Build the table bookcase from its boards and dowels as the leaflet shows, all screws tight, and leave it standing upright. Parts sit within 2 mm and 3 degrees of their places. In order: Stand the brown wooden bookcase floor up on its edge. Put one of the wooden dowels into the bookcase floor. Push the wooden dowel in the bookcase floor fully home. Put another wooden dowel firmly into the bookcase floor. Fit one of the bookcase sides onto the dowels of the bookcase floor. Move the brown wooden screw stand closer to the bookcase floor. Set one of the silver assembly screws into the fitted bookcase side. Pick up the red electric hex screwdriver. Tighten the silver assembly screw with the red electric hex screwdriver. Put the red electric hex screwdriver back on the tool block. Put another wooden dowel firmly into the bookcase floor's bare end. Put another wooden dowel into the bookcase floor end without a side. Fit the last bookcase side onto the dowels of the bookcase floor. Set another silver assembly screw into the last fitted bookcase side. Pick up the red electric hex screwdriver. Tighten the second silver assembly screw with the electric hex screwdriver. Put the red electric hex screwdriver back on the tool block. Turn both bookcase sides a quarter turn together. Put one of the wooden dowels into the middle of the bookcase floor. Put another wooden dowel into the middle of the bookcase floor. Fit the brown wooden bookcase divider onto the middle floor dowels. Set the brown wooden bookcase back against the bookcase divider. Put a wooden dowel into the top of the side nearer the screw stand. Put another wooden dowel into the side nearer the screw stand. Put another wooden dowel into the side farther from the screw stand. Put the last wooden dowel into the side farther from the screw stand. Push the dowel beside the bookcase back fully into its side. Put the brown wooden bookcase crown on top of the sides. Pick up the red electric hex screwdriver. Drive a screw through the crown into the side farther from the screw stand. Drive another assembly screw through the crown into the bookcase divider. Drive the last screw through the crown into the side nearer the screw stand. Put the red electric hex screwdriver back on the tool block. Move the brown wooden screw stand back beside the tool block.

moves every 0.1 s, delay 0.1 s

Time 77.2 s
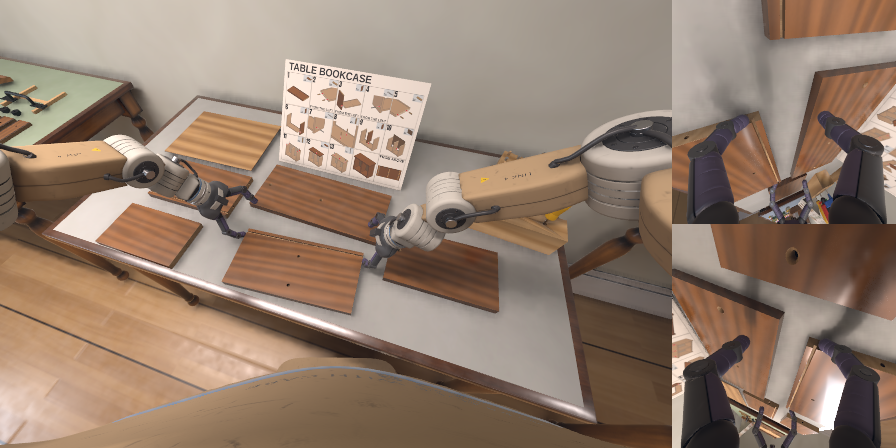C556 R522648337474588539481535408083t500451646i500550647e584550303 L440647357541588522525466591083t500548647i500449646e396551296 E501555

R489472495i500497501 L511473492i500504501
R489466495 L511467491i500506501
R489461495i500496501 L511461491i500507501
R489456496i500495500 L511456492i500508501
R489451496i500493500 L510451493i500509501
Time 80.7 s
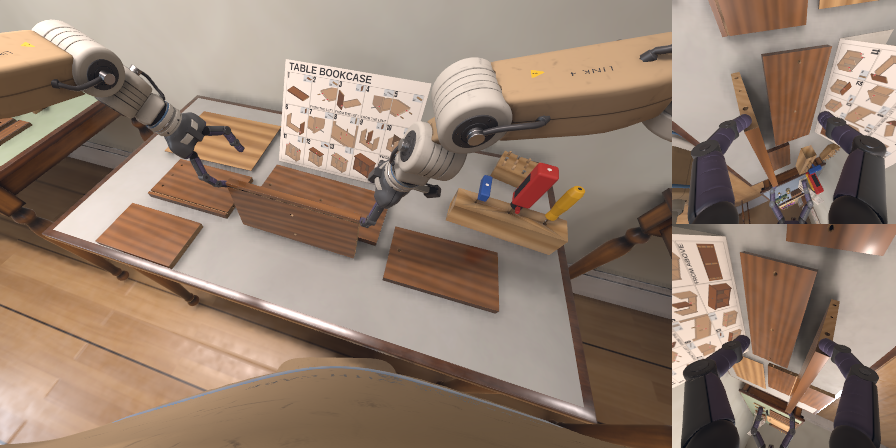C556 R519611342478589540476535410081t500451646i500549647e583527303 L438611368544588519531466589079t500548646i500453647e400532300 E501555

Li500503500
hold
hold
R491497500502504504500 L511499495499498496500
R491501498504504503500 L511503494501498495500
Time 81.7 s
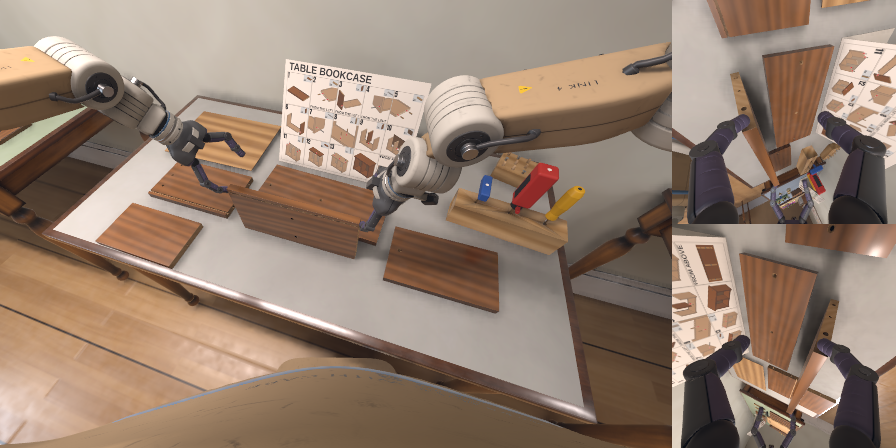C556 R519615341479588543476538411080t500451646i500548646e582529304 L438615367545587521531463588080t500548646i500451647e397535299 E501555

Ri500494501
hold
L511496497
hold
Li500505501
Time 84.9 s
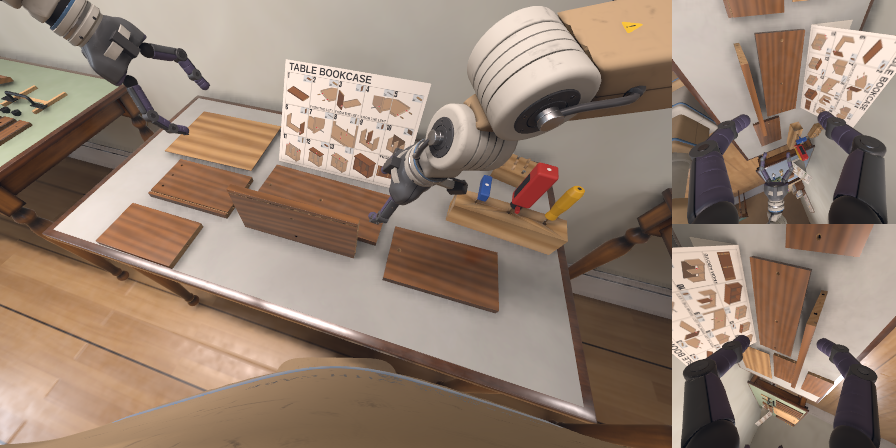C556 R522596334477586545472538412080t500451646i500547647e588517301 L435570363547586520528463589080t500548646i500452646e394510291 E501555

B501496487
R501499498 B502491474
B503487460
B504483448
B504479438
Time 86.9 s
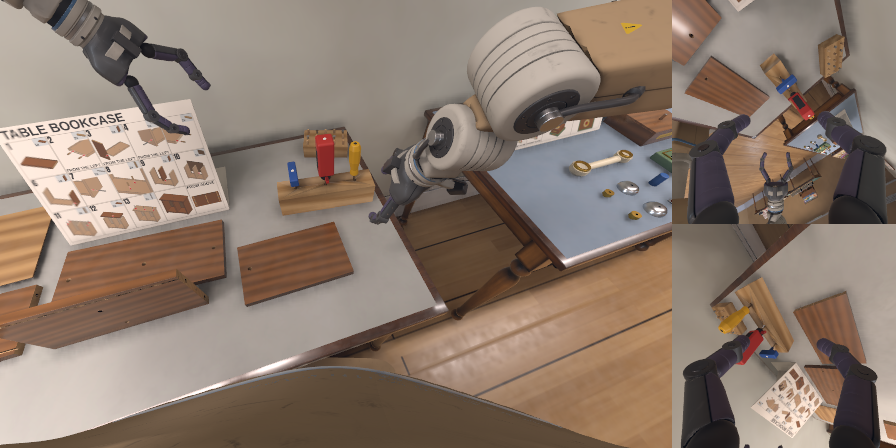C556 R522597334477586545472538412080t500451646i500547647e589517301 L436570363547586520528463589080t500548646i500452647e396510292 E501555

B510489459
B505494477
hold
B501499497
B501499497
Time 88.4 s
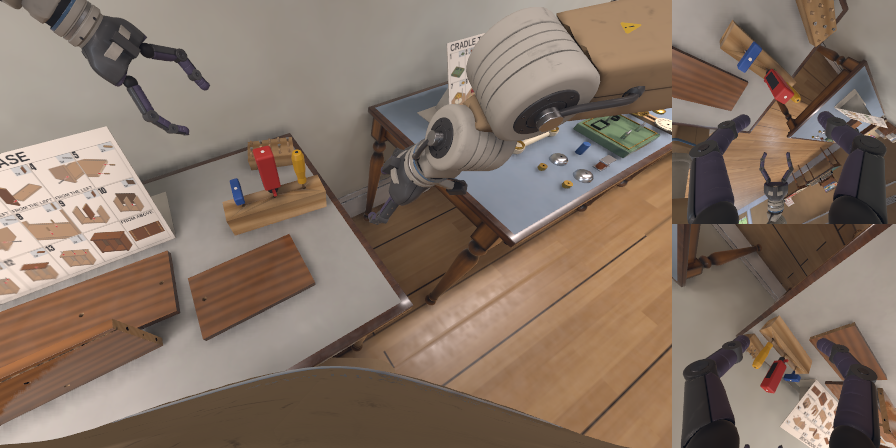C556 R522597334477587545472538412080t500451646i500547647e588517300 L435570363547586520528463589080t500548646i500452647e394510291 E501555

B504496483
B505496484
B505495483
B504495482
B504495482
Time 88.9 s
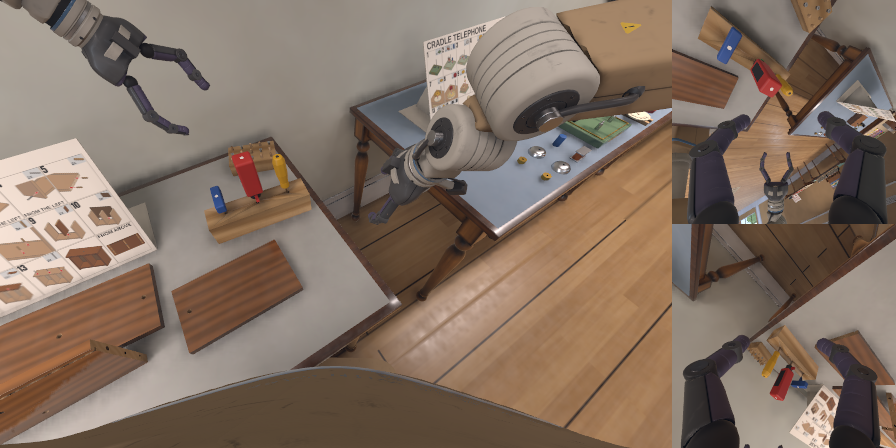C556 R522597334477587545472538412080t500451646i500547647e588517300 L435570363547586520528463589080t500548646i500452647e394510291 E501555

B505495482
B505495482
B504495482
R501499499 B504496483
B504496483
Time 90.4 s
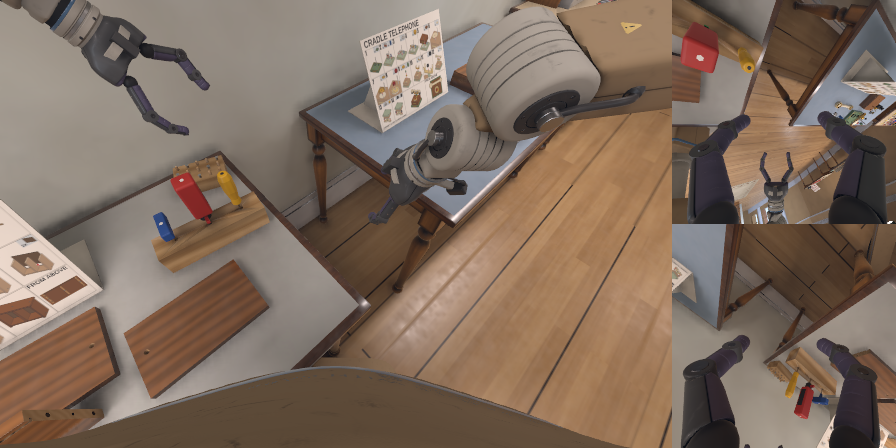C556 R522597334477586545472538412080t500451646i500547647e588517301 L435570363547586520528463589080t500548646i500452647e394510291 E501555

B501499496
hold
hold
hold
hold
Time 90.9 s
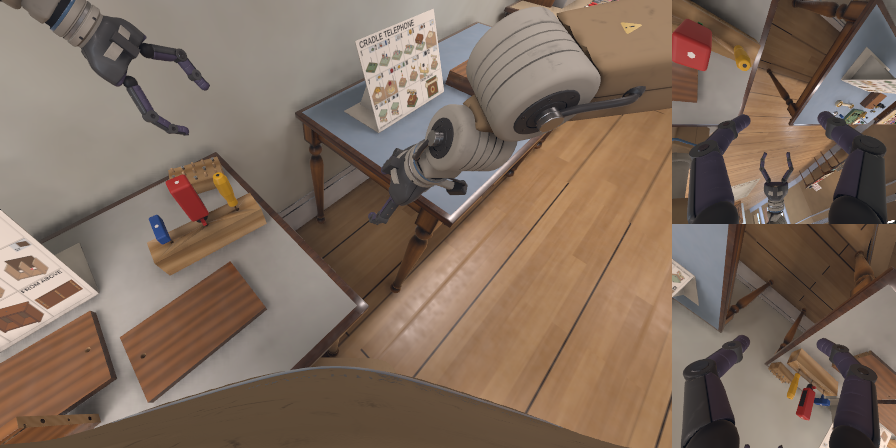C556 R522596334477586545472538412080t500451646i500547647e588517301 L435570363547586521528463589080t500548646i500452647e394510291 E501555

hold
hold
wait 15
B495500500
B489500500
B489500500
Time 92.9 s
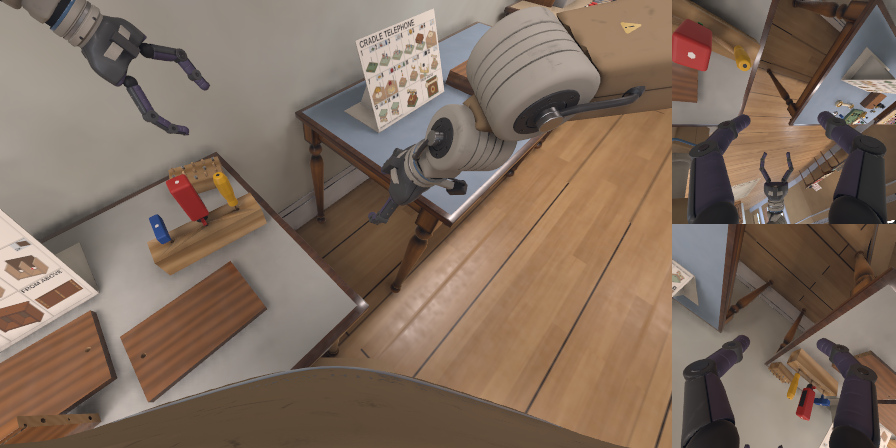C556 R522597334477587544472538412080t500451646i500547647e588517299 L435570362547586520528464589080t500548646i500452647e394510289 E501555

hold
hold
hold
hold
hold
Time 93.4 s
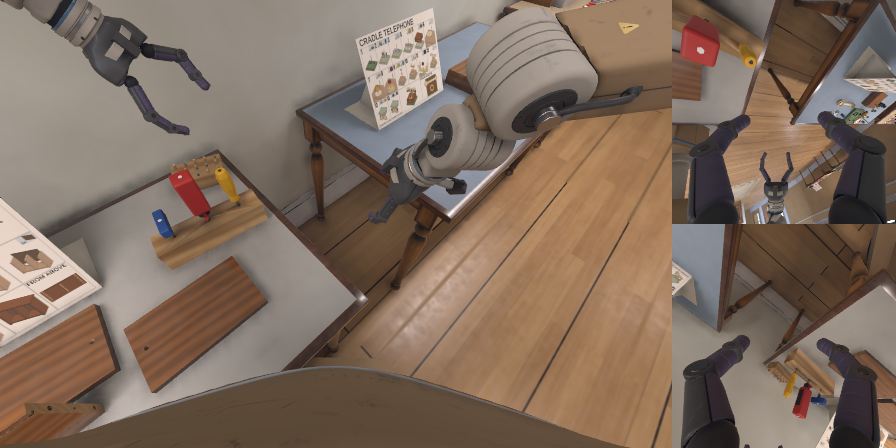C556 R522597334477587544472538412080t500451646i500547647e588517300 L435570363547586520528464589080t500548646i500452647e394510291 E501555

hold
hold
hold
hold
R501500499e501507501 L501500498
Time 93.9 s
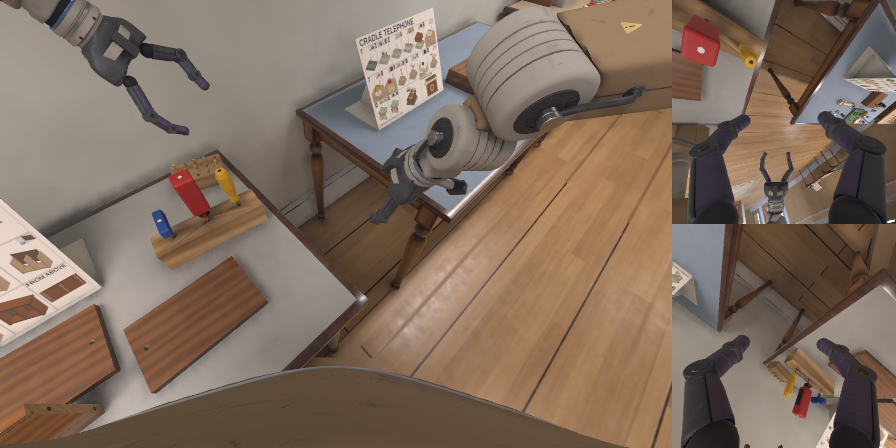C556 R522597334477586545472538412080t500451646i500547647e588517301 L435570363547586520528463589080t500548646i500452647e394510291 E501555

R501506498e503521503 L501506498e503510503
R501515498e504536505 L501515498e503519504
R501522499e503543505 L502522498e502525505
R501525500e502543504 L502524498e501527504
R501523499e501539503 L501522498e502525504
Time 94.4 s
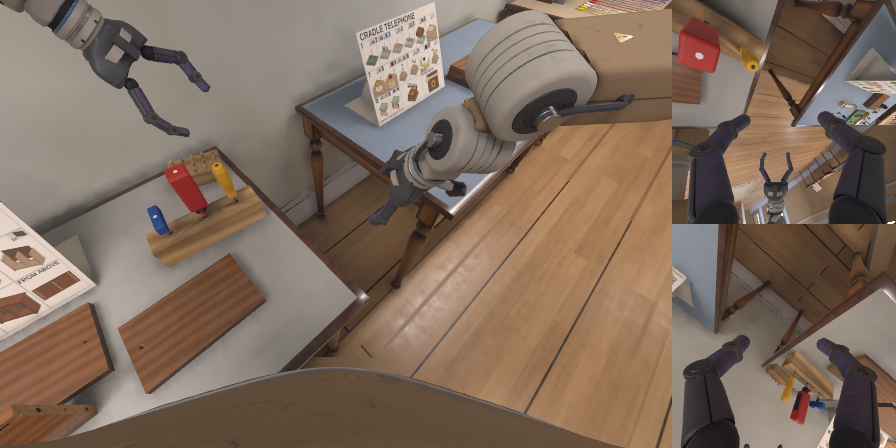C556 R522598334477587544472538412080t500451646i500547647e589528302 L435571362547586520528463589080t500548646i500452647e394514292 E501555

R501520498e500535502 L501520498e503524504
R501517498e500532502 L501517498e504522504
R501513498e499531502 L501513498e505521504
R501505499e499521502 L501505498e506512504
Re499509502
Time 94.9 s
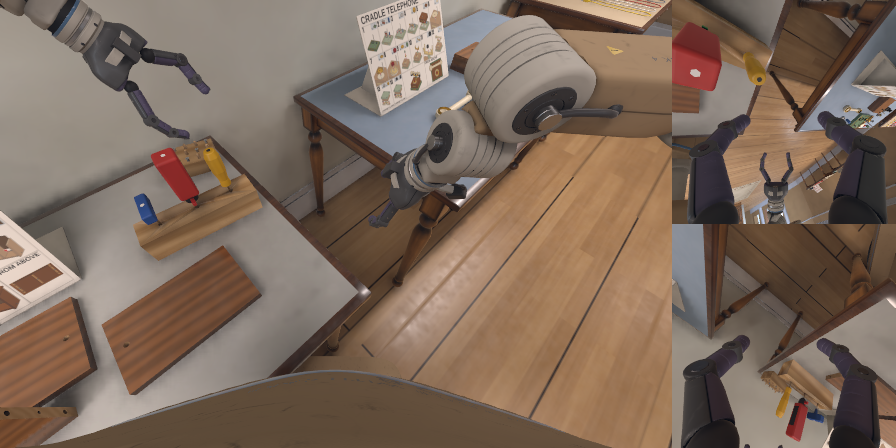C556 R522597333477587545472538412080t500451646i500547647e589532303 L435570361547586521528463589080t500548646i500452647e394513292 E501555

hold
hold
hold
L502494498
L502488498
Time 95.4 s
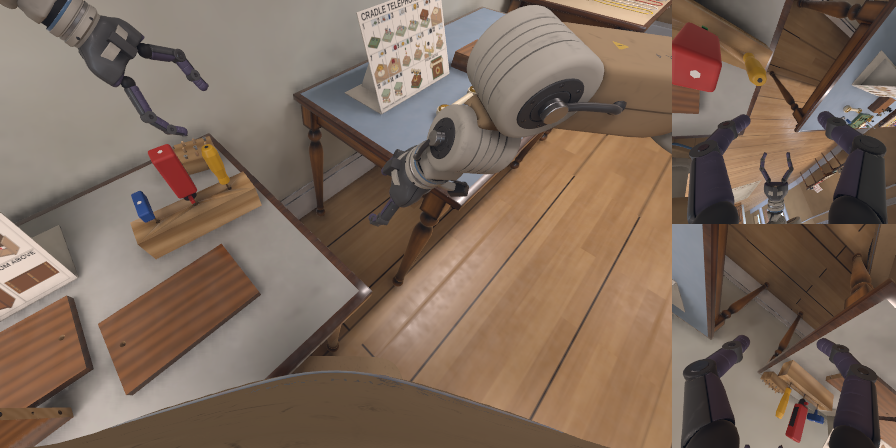C556 R522596333477586545472538412080t500451646i500547647e589532303 L435569361547586520528463589080t500548646i500452647e394512292 E501555

L502481498e510486500
L501476498
L501475498
L502479498e513486499
L501487498
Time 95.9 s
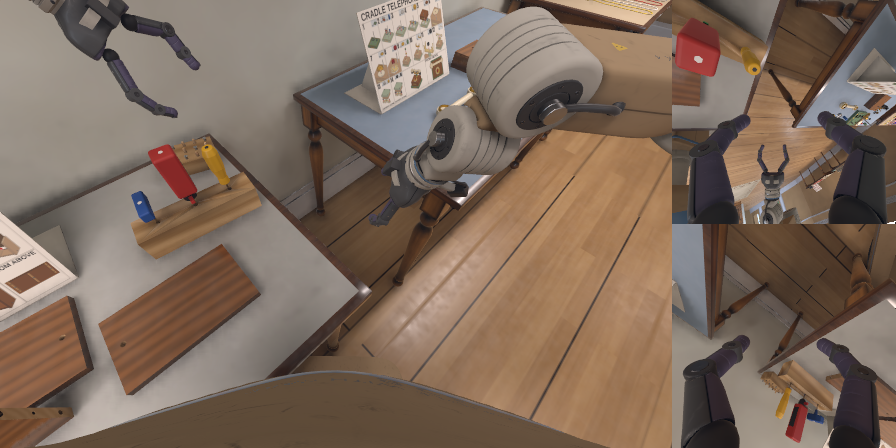C556 R522596333477586545472538412080t500451646i500547647e589532303 L435558362547586521528463589080t500548646i500452647e399504290 E501555

hold
L501499498
R500499499
hold
hold
B499499495
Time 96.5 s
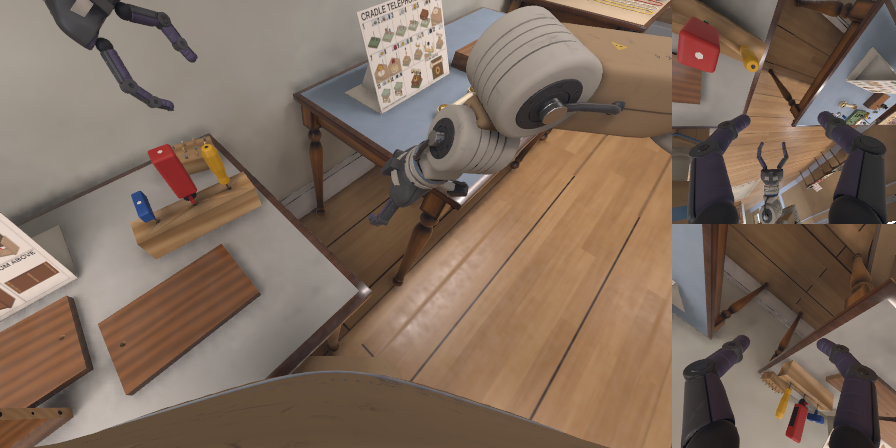C556 R522596333477586545472538412080t500451646i500547647e589532303 L435557361547586520528463589080t500548646i500452647e399503290 E501555

B497497483
B496496471
B496496468
B497497478
L500499498
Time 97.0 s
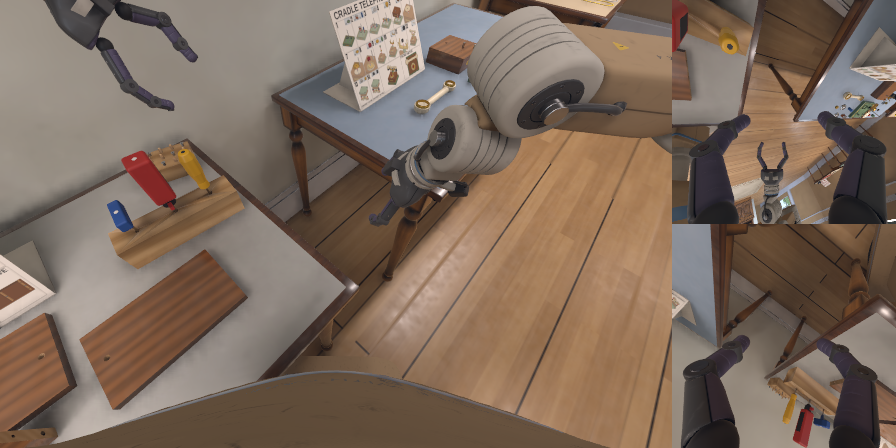C556 R521596333477586545472538412080t500451646i500547647e588532303 L435557361547586520528463589080t500548646i500452647e399503290 E501555

hold
hold
hold
hold
L502499498
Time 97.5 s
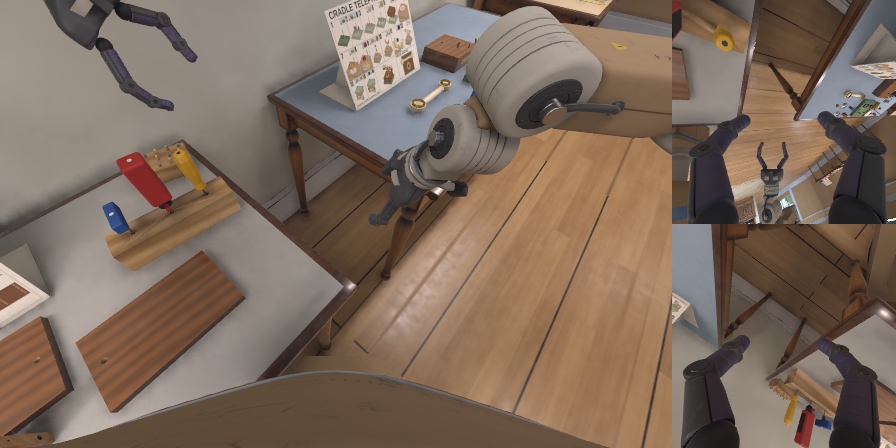C556 R522596333477586545472538412080t500451646i500547647e589532303 L435557361547586520528463589080t500548646i500452647e399503290 E501555

R501504499e500509500 L501504498e503506503
R501513499e500517501 L501513498e503514503
R501521499e500523501 L501522498e501522503
R501526498e500526501 L501526498e499526503
R500524498e500525501 L501524498e499524503
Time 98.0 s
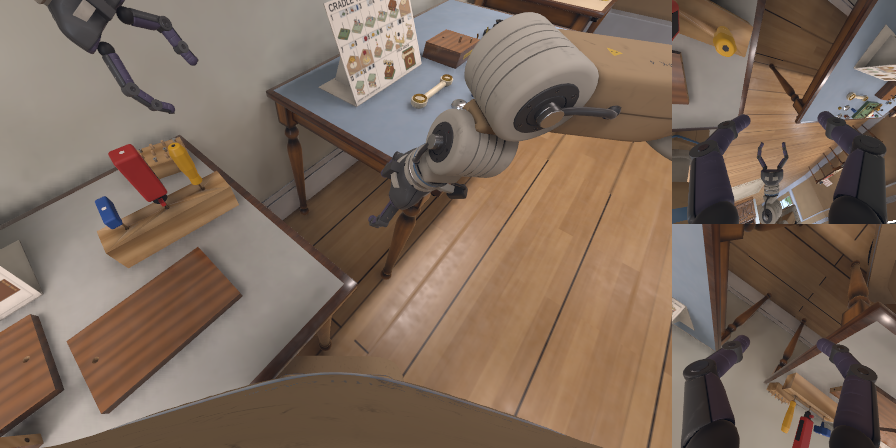C556 R522598332477586545472538412080t500451646i500547647e589534303 L435559361547586520528463589080t500548646i500452647e398504290 E501555

R500519498e500521501 L501519498e502521503
R501518499e501520501 L501518498e502521503
R501518499e501520501 L501518497e502521503
R501513499e500516501 L501513497e505518503
hold
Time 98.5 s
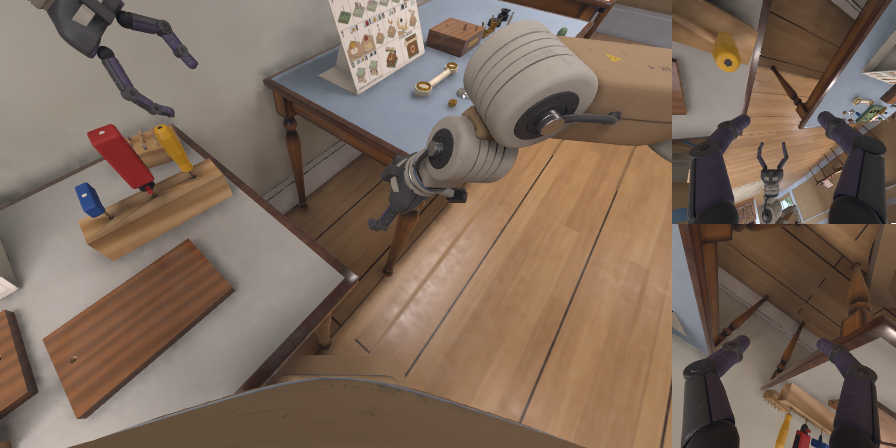C556 R522597331477586545472538412080t500451646i500547647e589533302 L435558359547586520528463589080t500548646i500452647e397504289 E501555

hold
hold
hold
hold
L498495491502501503500t500494500i500506500
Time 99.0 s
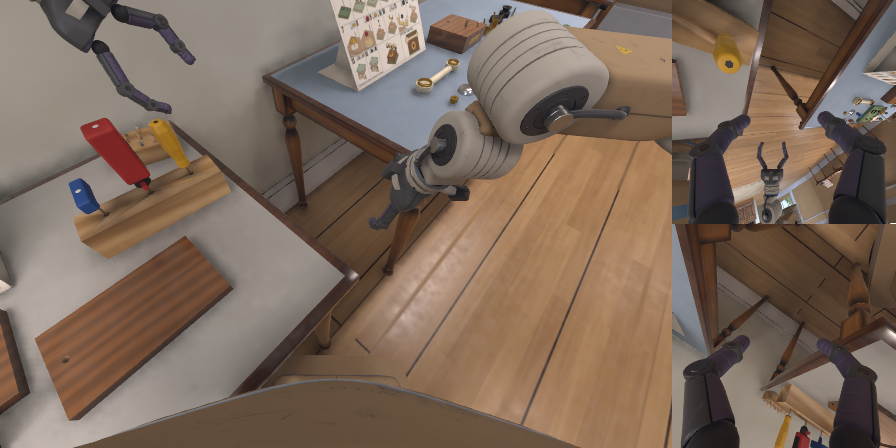C556 R522596331477586545472538412080t500451646i500547647e589532302 L435557359547586520528463589080t500548646i500452647e397504289 E501555

L494489483504503507500t500488500i500512500
L488483476506505511500i500512500e489483480
L483482473507506514500t500489500i500512500e489479475
L477483476508507515500t500489500i500512500e491479475
L471485481508507515500t500489500i500512500e494482478
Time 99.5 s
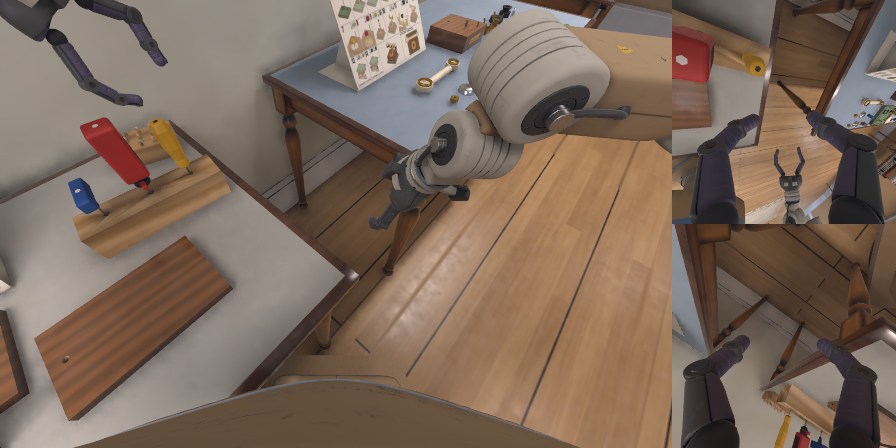C556 R522596331477586545472538412080t500451646i500547647e589532302 L426550349532591527544460581048t500532646i500467647e390495277 E501555

L467489488507507515500t500489500i500512500e496487482
L464493493507507516500t500489500i500512500
L460497499508507516500t500496499i500507498
L458501504508507516500t500483493i500526489
L456505510508506516500t500496499i500507498
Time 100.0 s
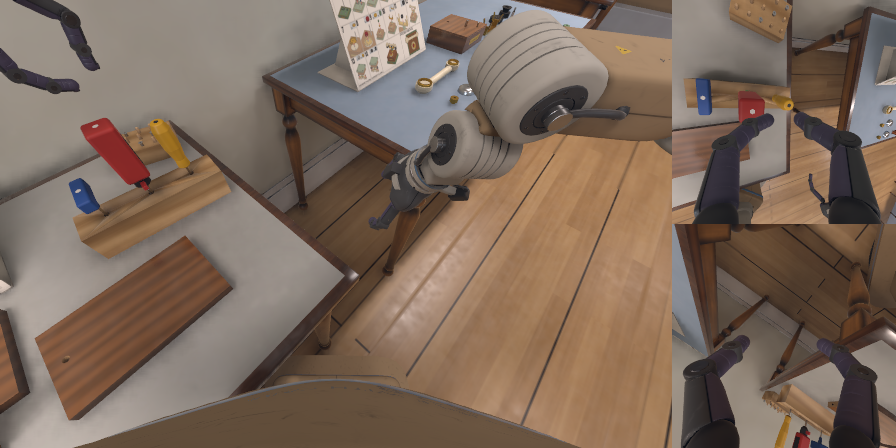C556 R522596331477586545472538412080t500451646i500547647e589532302 L405548347510592538564465568015t500517644i500486644e385492268 E501555

L456509514508506515500t500483494i500523490
L458514517509506515500t500506504i500490506e488516503
L459518520509506515500t500495499i500508498e487522507
L461523523508506515500t500507503i500488505e487527511
L465525525508506514500t500505502e489528512
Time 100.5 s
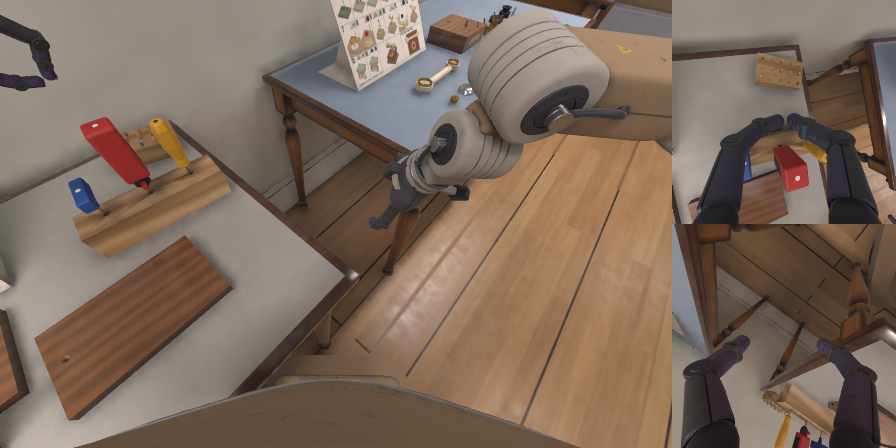C556 R522596331477586545472538412080t500451646i500547647e589532302 L382556358491586551580475555000t500510643i500494643e379501269 E501555

L469529527508506513500e490531512
L471532528508505513500e492532513
L475533527508505512500e494531513
L478537528508505512500e497532516
L483539528507504511500e501532515
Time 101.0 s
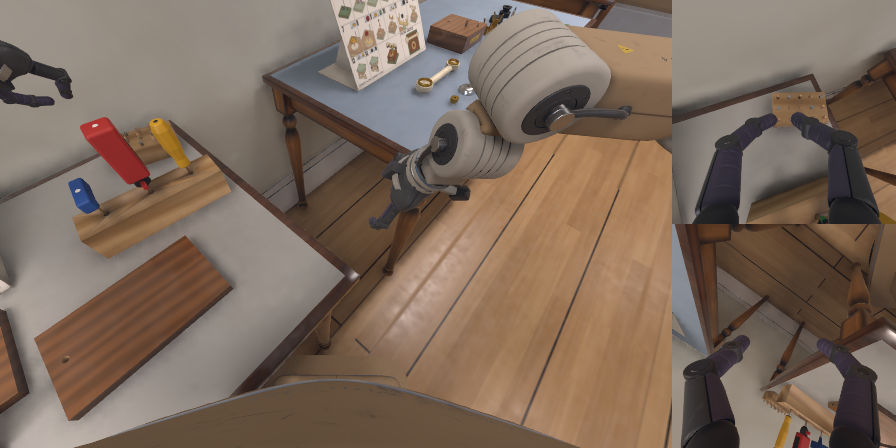C556 R522596331477586545472538412080t500451646i500547647e589532302 L366574373479576562589489544016t500516646i500484646e375516275 E501555

L486540528507504510500e505530517
L490538526507504509500e508527518
L494534522506504508500
L496530515504503506500
L498526510503502504500
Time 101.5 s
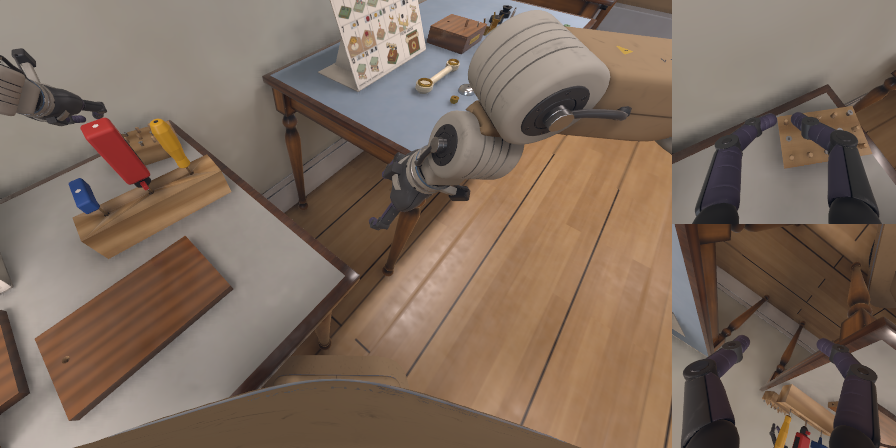C556 R522596331477586545472538412080t500451646i500547647e589532302 L360594386473566570593499537016t500516646i500484646e379529284 E501555

L500519505503501502500
L501514501
L502507498
hold
hold
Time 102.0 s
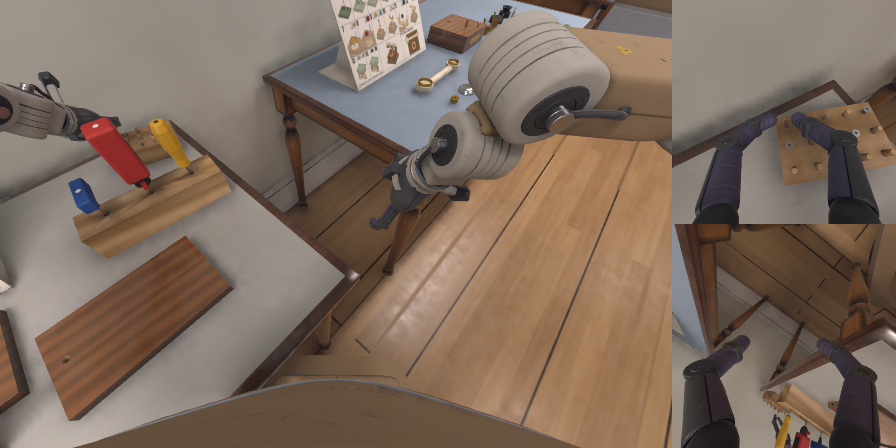C556 R522596331477586545472538412080t500451646i500547647e589532302 L360600388472564571593500536016t500516646i500484646e380533285 E501555

L501498499
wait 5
L501497499
hold
hold
hold
L501503500
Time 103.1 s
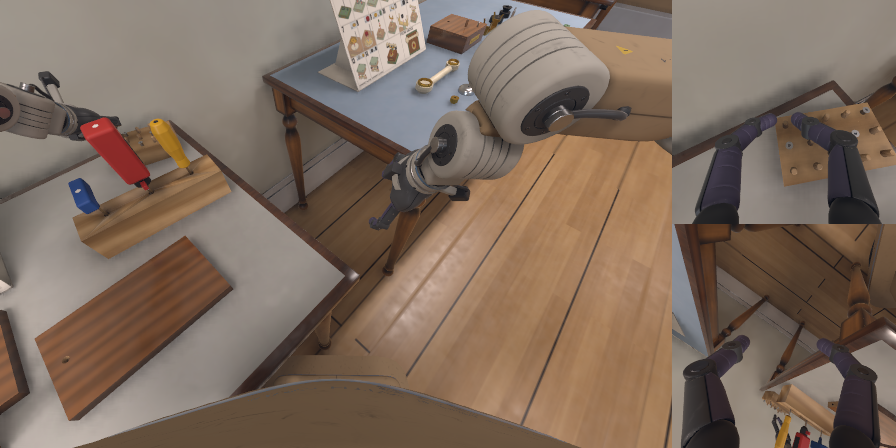C556 R522596331477586545472538412080t500451646i500547647e589532302 L360600388472564571593500536016t500516646i500484646e380533285 E501555

L501509501
L501510501
L502508500
L501505499
L501502498
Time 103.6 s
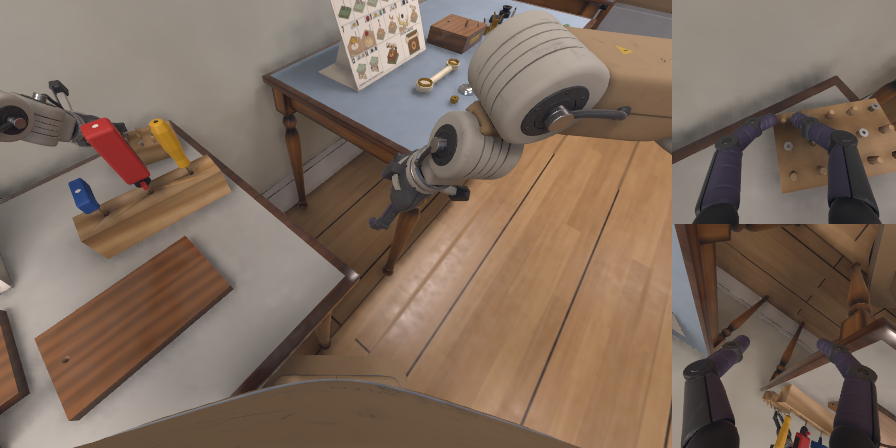C556 R522596331477586545472538412080t500451646i500547647e589532302 L360605389472564571593500536016t500516646i500484646e382537287 E501555

L501501498
L501499498
hold
hold
Lt500496500i500504500
hold
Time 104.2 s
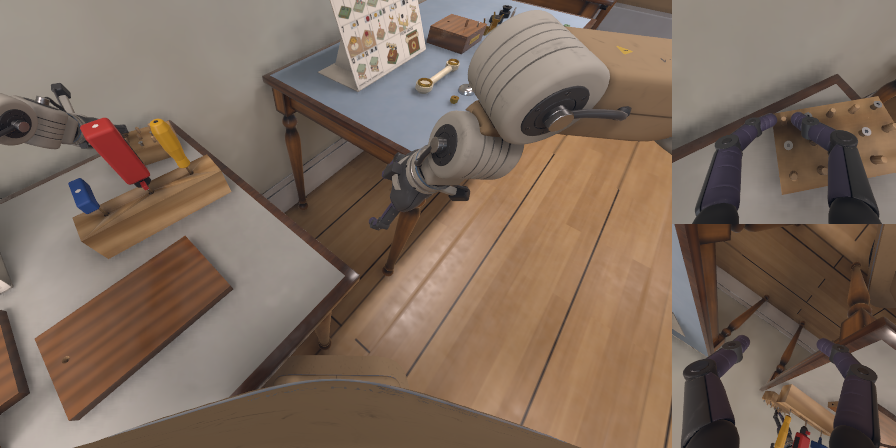C556 R522596331477586545472538412080t500451646i500547647e589532302 L360606389472564571593500536015t500516646i500484646e382537287 E501555

Lt500495500i500504500
Lt500496500i500504500
Lt500496500i500504500
Lt500495500i500504500
Lt500498499i500503499
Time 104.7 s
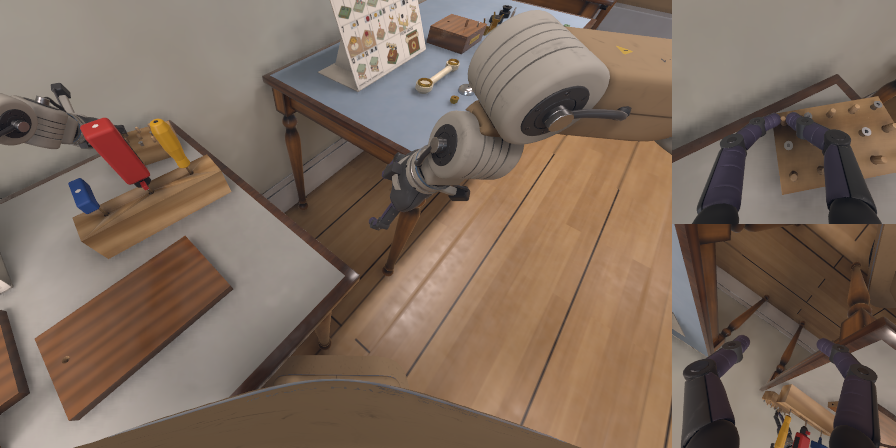C556 R522596331477586545472538412080t500451646i500547647e589532302 L360606389472564571593500536005t500510646i500489647e382537287 E501555

Lt500496497i500508496
Lt500495497i500510495
Lt500493497i500510496
hold
hold
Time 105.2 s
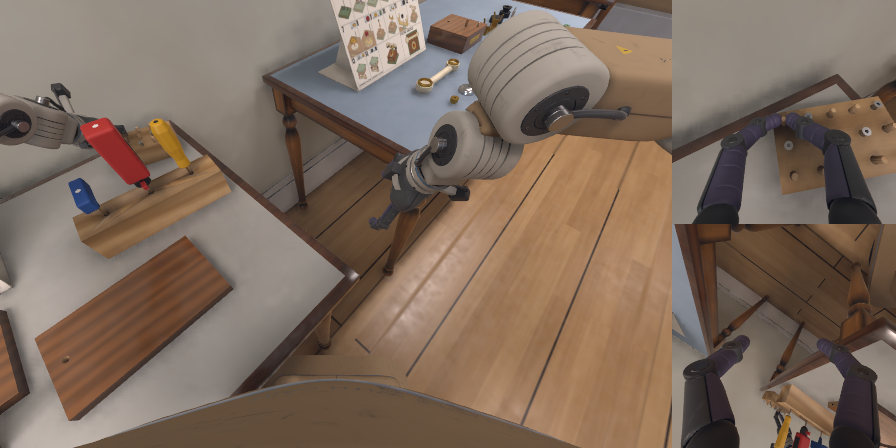C556 R522596331477586545472538412080t500451646i500547647e589532302 L360606389472564571593500536003t500509645i500490646e382537287 E501555

Lt500494498
hold
hold
hold
hold
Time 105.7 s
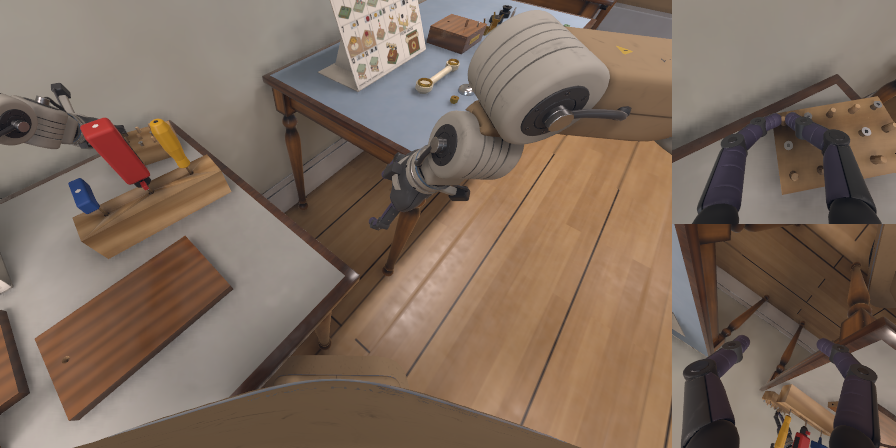C556 R522596331477586545472538412080t500451646i500547647e589532302 L360606389472564571593500536003t500509646i500490646e382537287 E501555

hold
hold
hold
hold
hold
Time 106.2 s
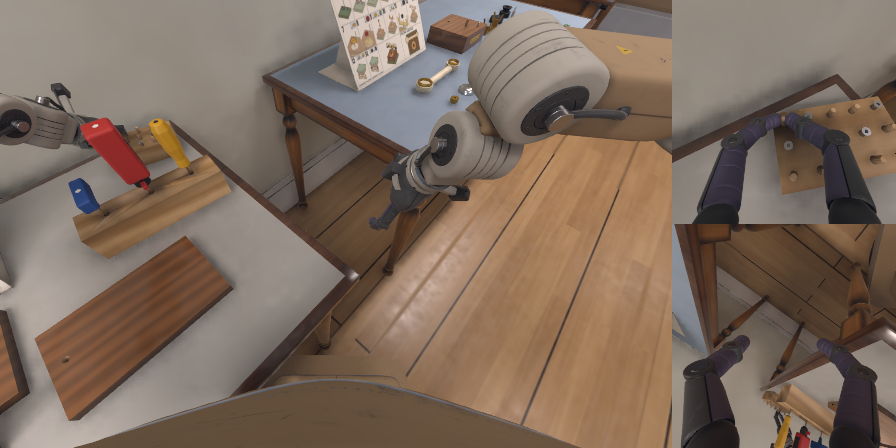C556 R522596331477586545472538412080t500451646i500547647e589532302 L360606389472564571593500536003t500509646i500490646e382537287 E501555

hold
hold
hold
hold
hold
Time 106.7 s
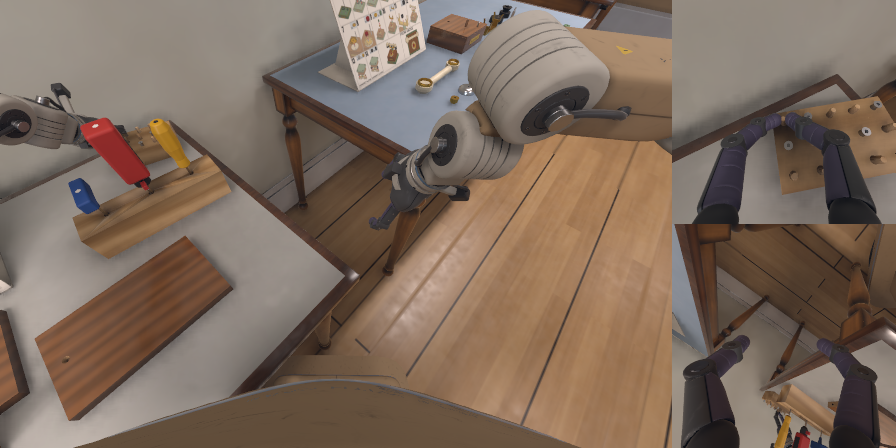C556 R522596331477586545472538412080t500451646i500547647e589532302 L360606389472564571593500536003t500509646i500490646e382537287 E501555

hold
hold
hold
hold
hold
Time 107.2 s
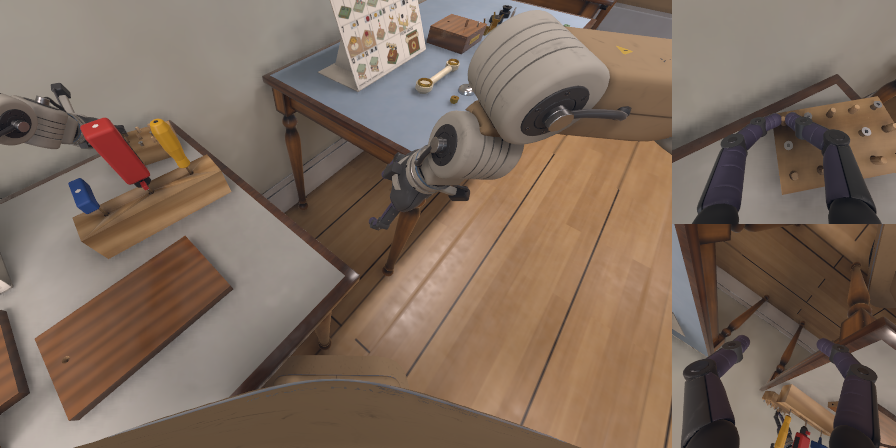C556 R522596331477586545472538412080t500451646i500547647e589532302 L360606389472564571593500536003t500509646i500490646e382537287 E501555

hold
hold
hold
hold
hold
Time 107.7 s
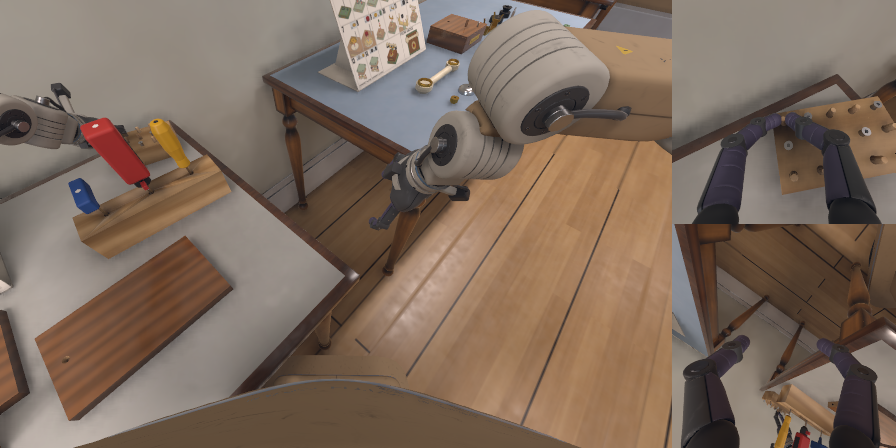C556 R522596331477586545472538412080t500451646i500547647e589532302 L360606389472564571593500536003t500509646i500490646e382537287 E501555

hold
hold
hold
L501493499
L501486498
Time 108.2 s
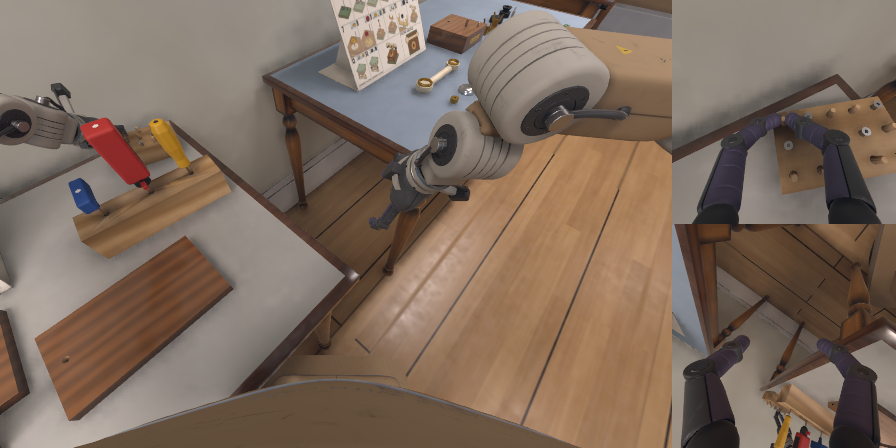C556 R522596331477586545472538412080t500451646i500547647e589532302 L360605389472564571593500536003t500509646i500490646e382537287 E501555

L501479498
L501474499
L502467499
L501461498
L501454498
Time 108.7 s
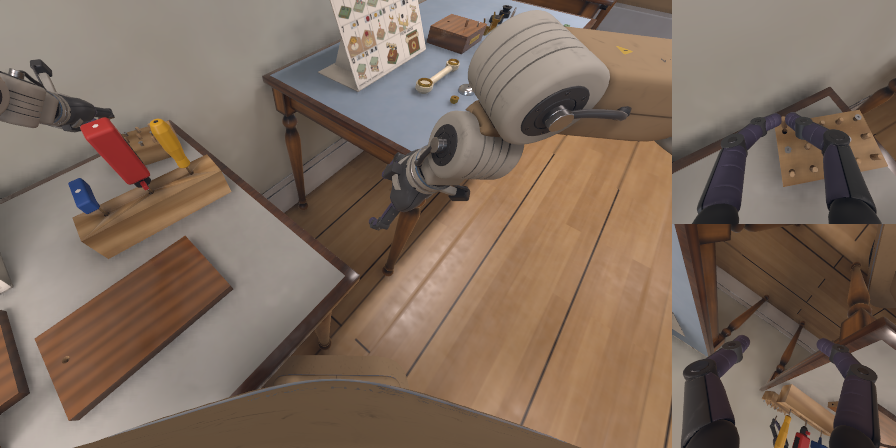C556 R522596331477586545472538412080t500451646i500547647e589532302 L360591389472564572593500536003t500509646i500490646e380529284 E501555

L501450499
L501446499
L501446499
L501446498
L502445499
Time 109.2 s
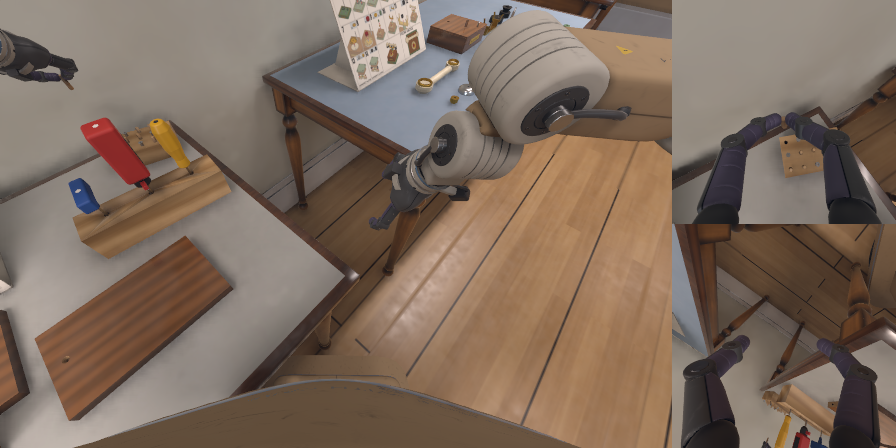C556 R522596331477586545472538412080t500451646i500547647e589532302 L360564389472564572593500536003t500509646i500490646e382516283 E501555

L502446498
L502446498
L501449498
L501454499
L501464498
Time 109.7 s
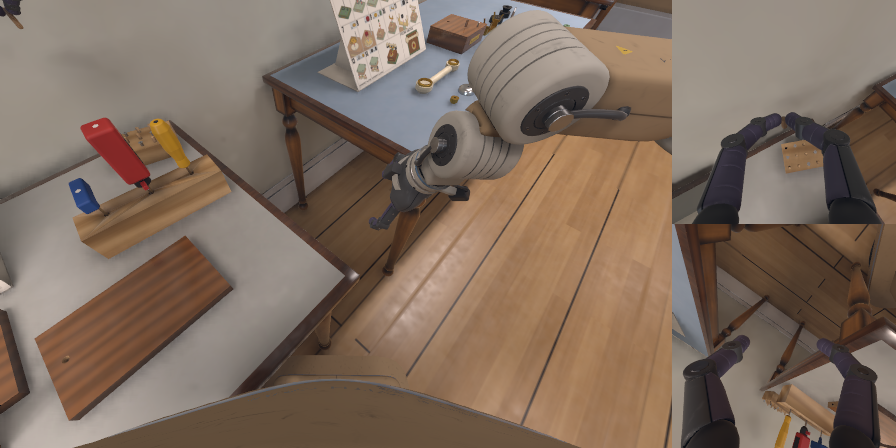C556 R522596331477586545472538412080t500451646i500547647e589532302 L360538389473564571593500536003t500509646i500490646e394505288 E501555

L502473498
L502485498
L502493497
hold
hold
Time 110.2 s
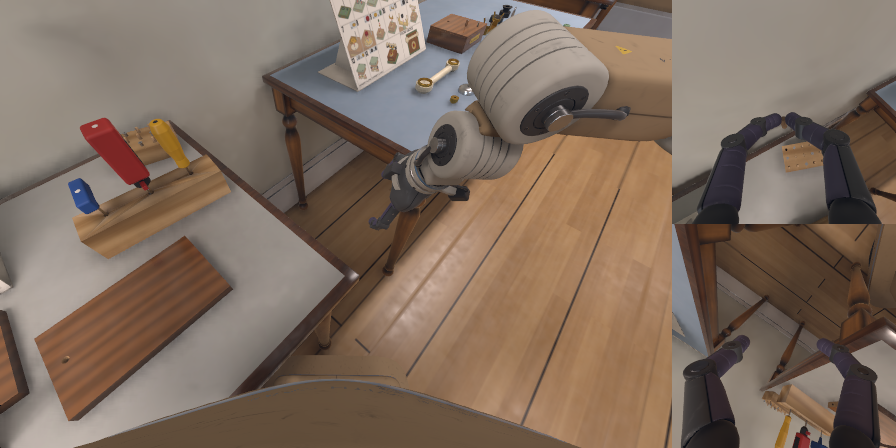C556 R522596331477586545472538412080t500451646i500547647e589532302 L360530389472564571593500536003t500509646i500490646e404504292 E501555

hold
hold
B500501502
B498504510
B496507520
B494511532
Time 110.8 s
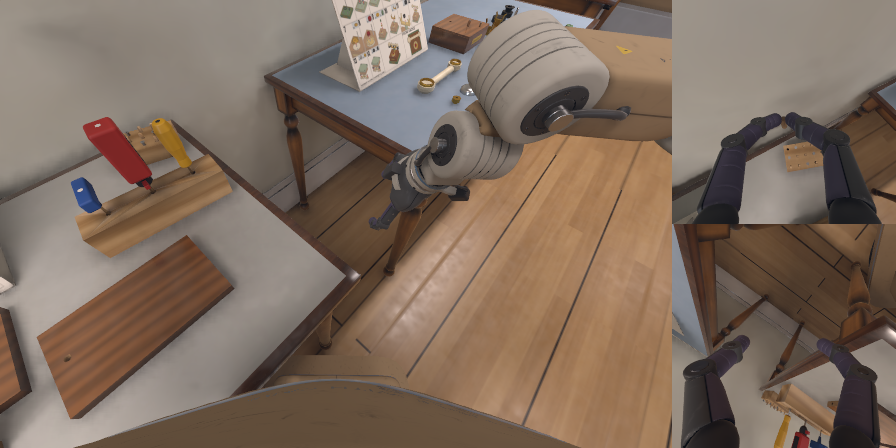C556 R521597331477586545472538412080t500451646i500547647e587532302 L360530389472564571593500536003t500509646i500490646e402504290 E501555

B492515542
B489518552
B488521559
B487523566
B485525573
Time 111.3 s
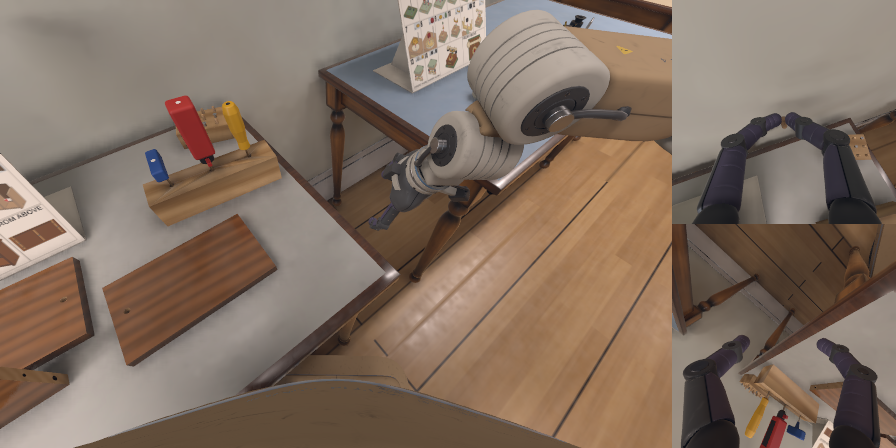C556 R522596331477586545472538412080t500451646i500547647e585532304 L359530389472564571593500536003t500509646i500490646e400504288 E501555

B484527577
L502499496 B483528580
B483527580
B483527581
B484526576
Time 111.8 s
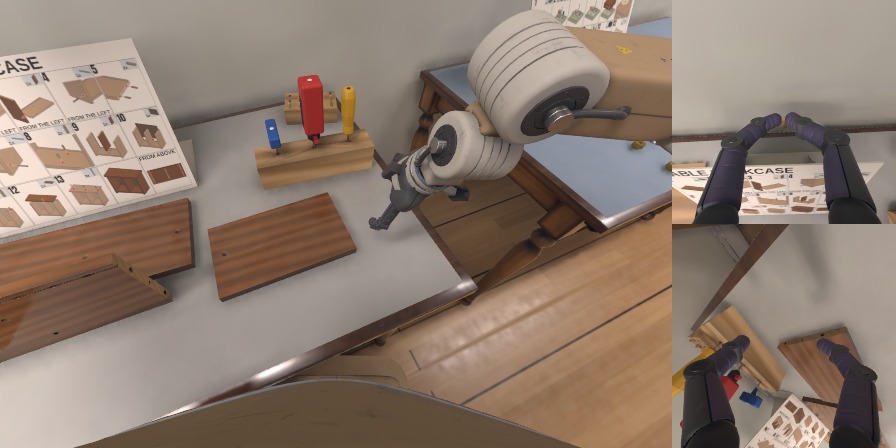C556 R522596331477587545472538412080t500451646i500547647e586532304 L360530389472564571593500536003t500509646i500490646e401504288 E501555

B485526574
B487524568
B488521560
B489518552
B491515543
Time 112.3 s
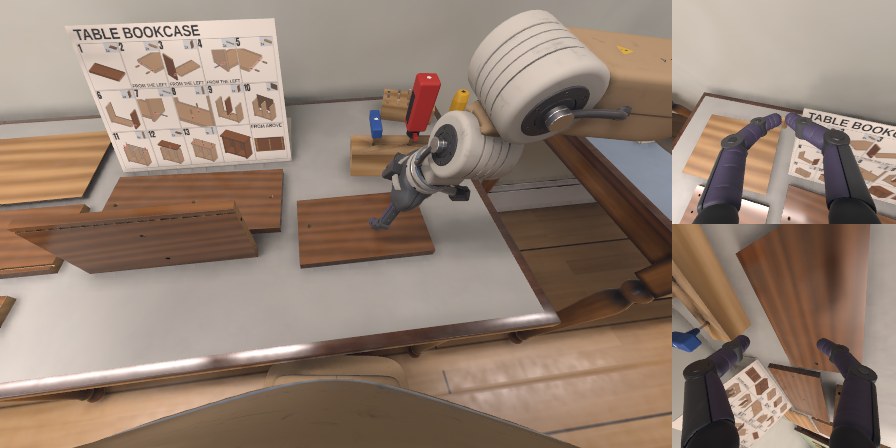C556 R522596331477587545472538412080t500451646i500547647e587532303 L360530389472564571593500536003t500509646i500490646e402504290 E501555

B494512533
B496508523
B498504511
hold
hold
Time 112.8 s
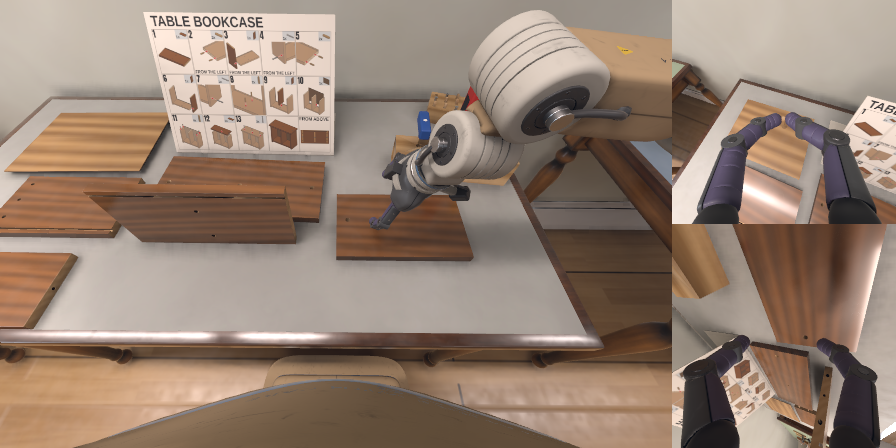C556 R522596331477586545472538412080t500451646i500547647e590532302 L360530390472564571593500536003t500509646i500490646e404504292 E501555

hold
hold
hold
hold
hold
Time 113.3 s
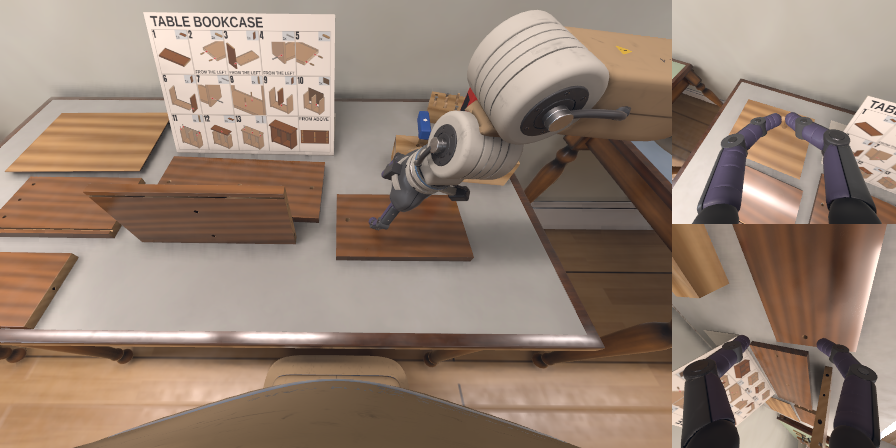C556 R522596331477586545472538412080t500451646i500547647e589532302 L360530389472564571593500536003t500509646i500490646e404504292 E501555

R499499498500499502500t500509500i500492500 L504505492499499497500e494499497
R496500497499498504500t500512500i500489500e507501498 L505512486497497493500e487497492
R494501496498497505500t500511500i500489500e510501497 L506520480495495489500e484498490
R492502496497496507500t500511500i500488500e511505496 L507526475493494486500
R491502496497496508500t500505499i500492499 L508528473493493484500
